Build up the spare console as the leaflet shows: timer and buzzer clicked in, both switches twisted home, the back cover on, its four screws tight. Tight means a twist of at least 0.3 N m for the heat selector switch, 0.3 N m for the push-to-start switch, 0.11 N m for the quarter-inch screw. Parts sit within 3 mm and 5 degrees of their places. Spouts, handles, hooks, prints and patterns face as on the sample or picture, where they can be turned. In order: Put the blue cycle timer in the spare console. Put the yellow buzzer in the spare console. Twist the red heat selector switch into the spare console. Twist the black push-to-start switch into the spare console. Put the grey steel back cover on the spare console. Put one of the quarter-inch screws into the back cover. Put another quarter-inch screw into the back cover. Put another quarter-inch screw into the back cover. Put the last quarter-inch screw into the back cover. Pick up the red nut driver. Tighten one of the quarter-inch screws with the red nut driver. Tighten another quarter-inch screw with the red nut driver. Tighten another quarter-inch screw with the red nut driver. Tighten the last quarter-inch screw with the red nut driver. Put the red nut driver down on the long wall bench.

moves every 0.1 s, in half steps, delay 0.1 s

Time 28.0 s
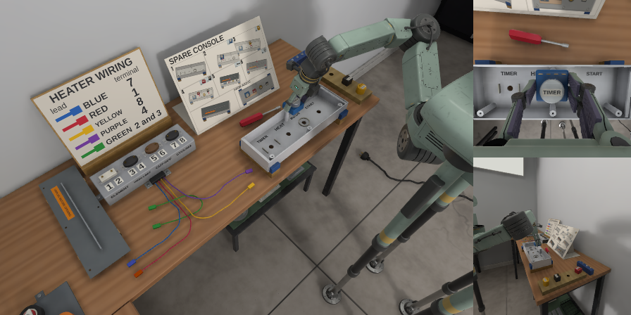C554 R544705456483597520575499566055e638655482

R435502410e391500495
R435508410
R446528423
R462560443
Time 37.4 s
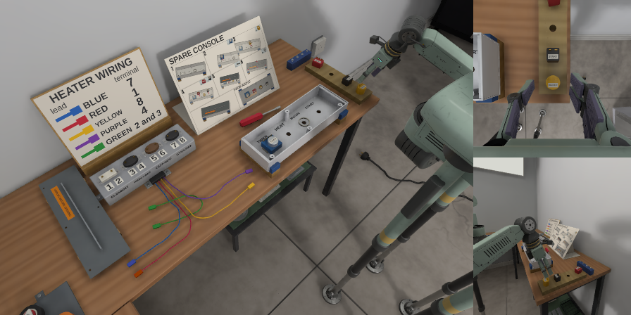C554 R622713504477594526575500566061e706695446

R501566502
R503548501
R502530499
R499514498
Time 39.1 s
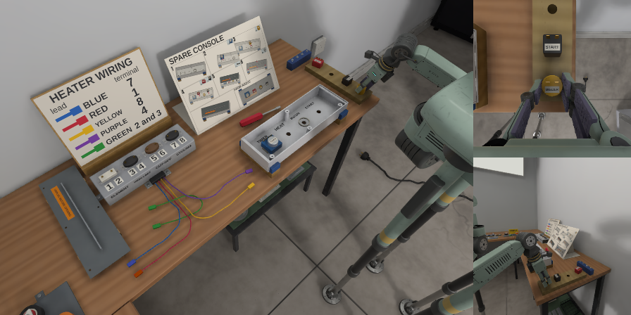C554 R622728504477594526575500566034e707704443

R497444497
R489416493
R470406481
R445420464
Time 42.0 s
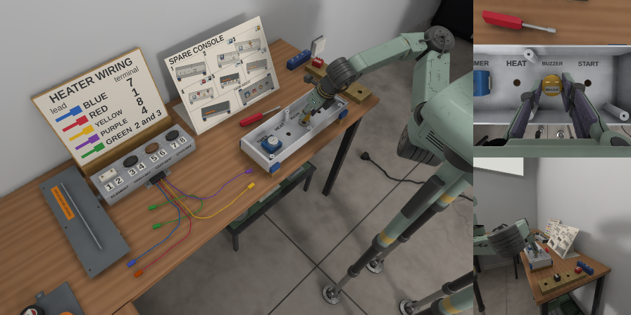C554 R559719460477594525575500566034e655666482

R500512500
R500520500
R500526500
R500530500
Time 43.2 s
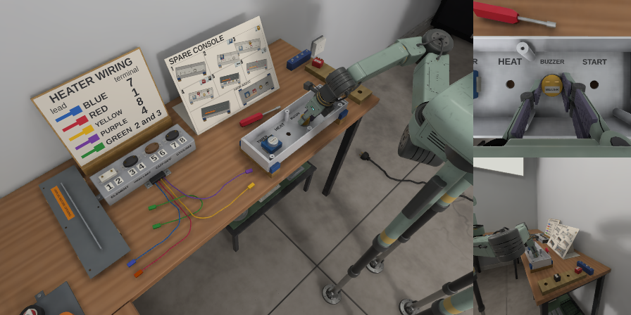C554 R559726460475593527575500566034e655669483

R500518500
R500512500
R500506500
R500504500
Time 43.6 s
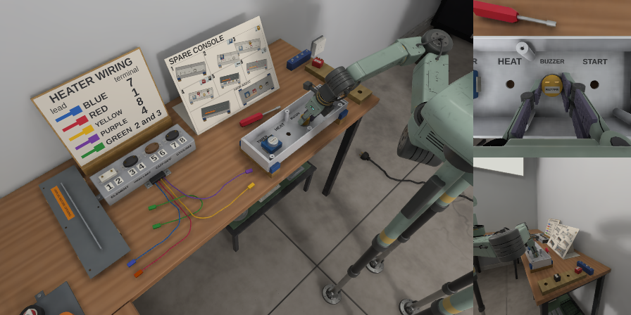C554 R559726460476593526575501566034e655669483

hold
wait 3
R500500500
R500498500
R500496500
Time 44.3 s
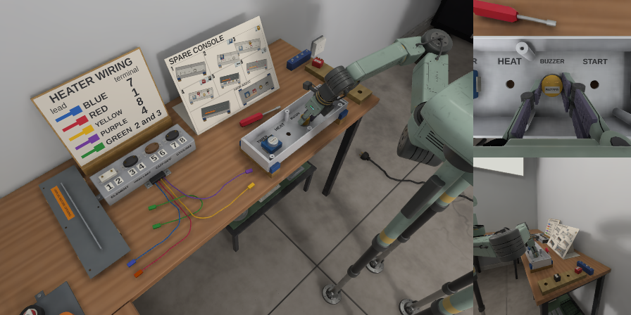C554 R559726460477594526575501566034e655669483

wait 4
R500500500500500500500
hold
hold
hold
R500500500500500500518
hold
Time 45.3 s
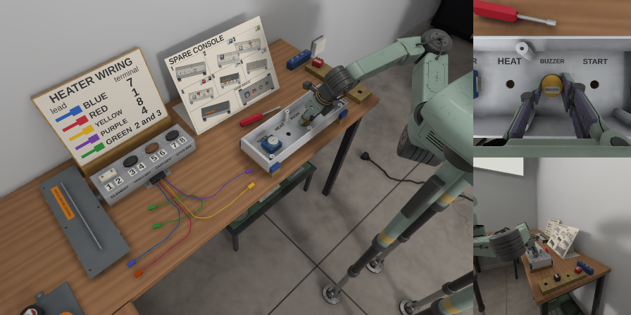C554 R559726460477594525575501566034e655669483

hold
hold
hold
hold
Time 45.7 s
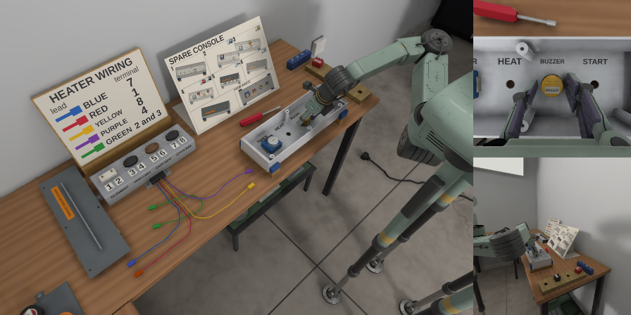C554 R559726460477594525575501566052e655669483

R500492500
R500474500
R502450506501500497500
R505424521
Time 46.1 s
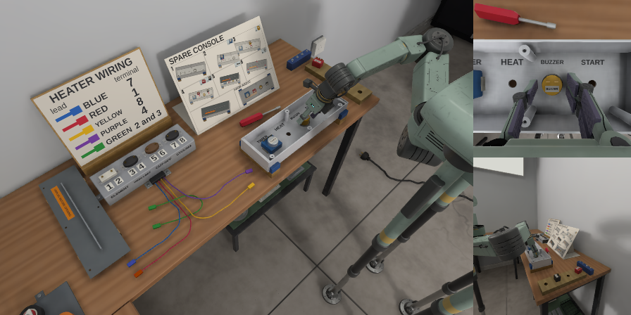C554 R559723460477594525575501566052e655668483

R511420545501498497500
R519448574502496495500
R527476598504494494500
R529492610504494494500
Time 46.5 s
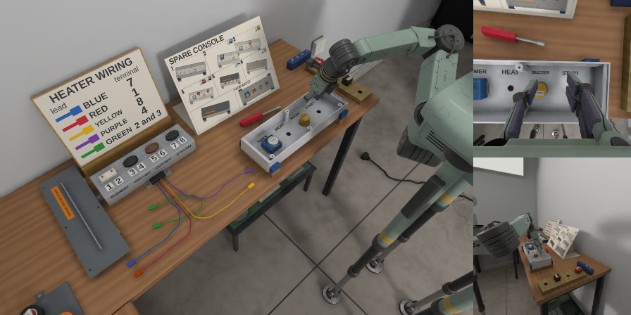C554 R562709472479594526574497568052e660663480

R532496612504494492500
R532498612501494491500
R531500608499494492500
R531502608495494491500e501518504
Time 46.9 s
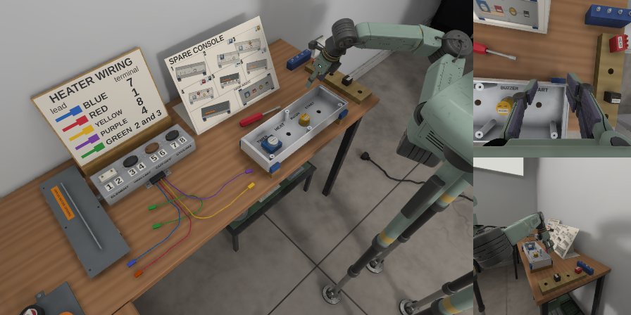C554 R569708496483595526570493571052e668667478

R529502609492494490500
R529504610490494489500
R529506609487494487500
R531506610483494487500
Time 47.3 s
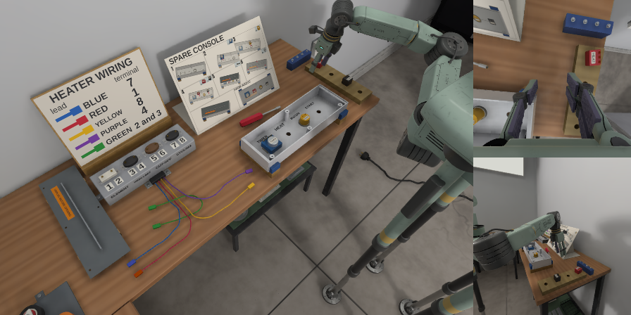C554 R575709519489598518566494575052e666670479

R530506606483494487500
R528508600483494489500
R525506591484494491500
R515504562489496493500
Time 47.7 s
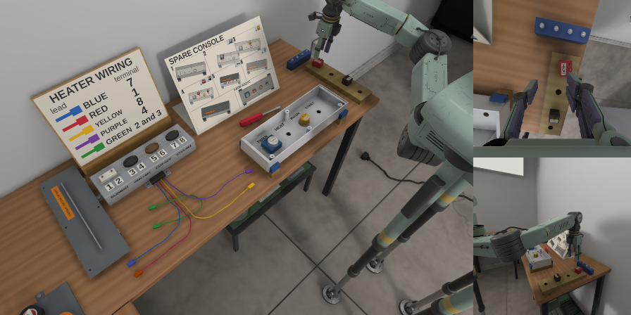C554 R582710541497600503562499578052e655670483

R507502533496498495500
hold
hold
hold
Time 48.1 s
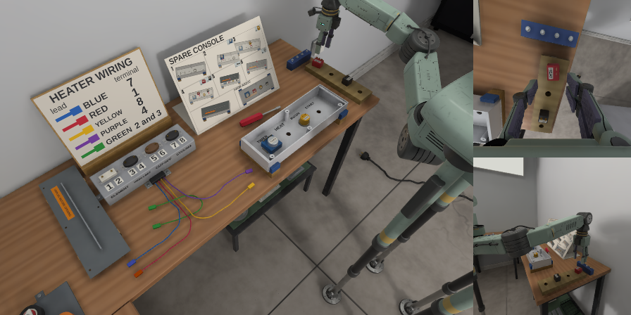C554 R583710547499600500561501579052e646669485

hold
hold
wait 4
R501516502499500498496
R499534504499498498500
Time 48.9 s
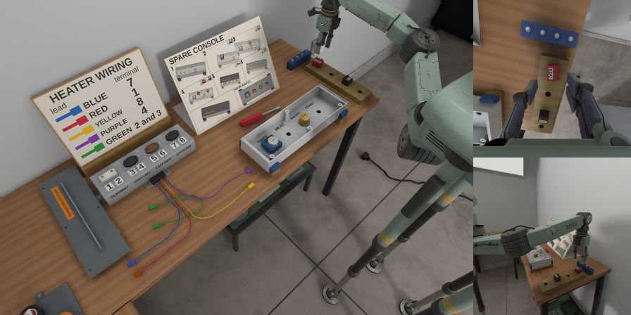C554 R583710547500600500561500579052e647669485

R499560504
R499576504500498500500
R501574502
R501556502
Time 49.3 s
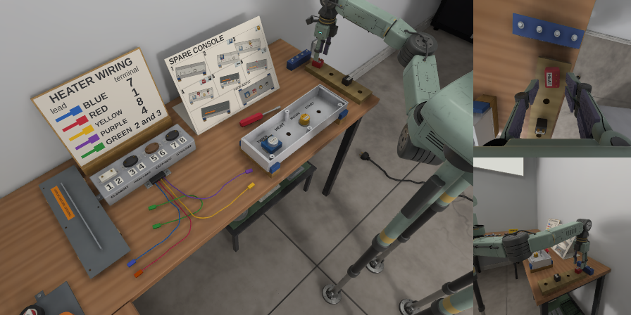C554 R583722548501600500560500580048e647675486

R502532499
R502514499
R500504500
hold
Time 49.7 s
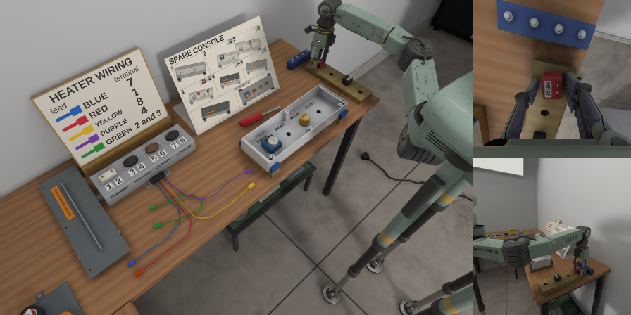C554 R584730548501600500560500580048e648679486

hold
hold
R500500500500500500473
hold
hold
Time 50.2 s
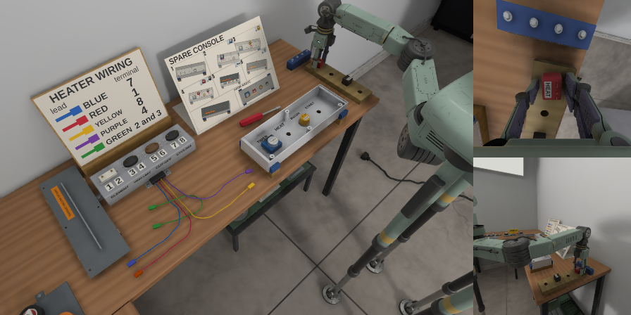C554 R583730548501600500560500580044e648679486

hold
hold
hold
hold
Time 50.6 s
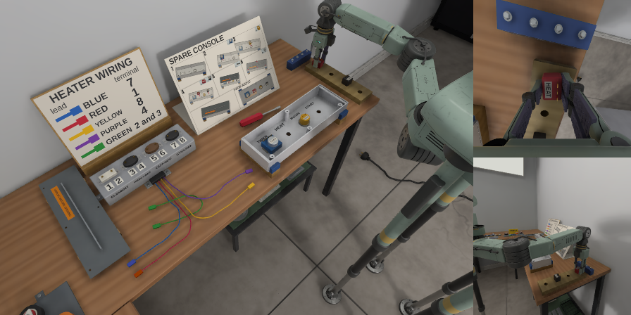C554 R583730548500600500560500580031e648679486

hold
R500490500
R500472500
R498442494500496500500
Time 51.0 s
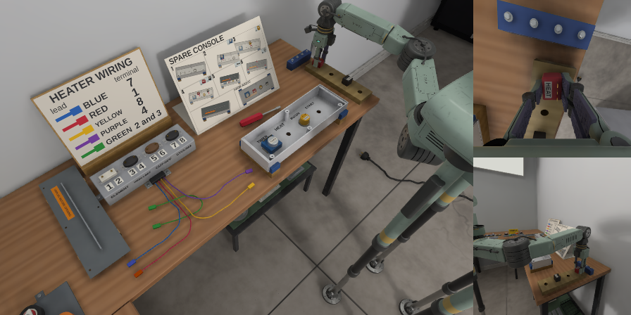C554 R583729548500600500560500580031e648678486

R495412487500488500500
R487406468500472500500
R476420441500452500500e510448486
R469450422500436500500e520458485
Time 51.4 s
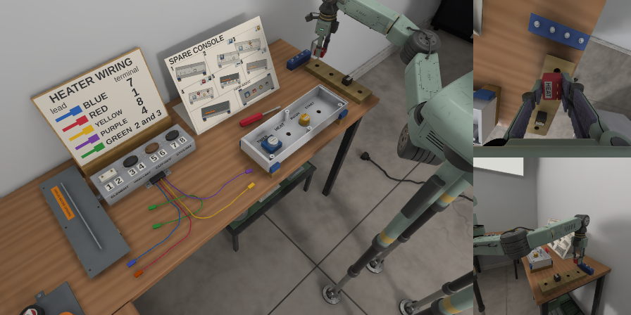C554 R581712543500600500547500588031e648670485

R465476415498428501500e516484492
R463492411498426501500
R463500409497424499500
R463500411497424499500e503492497
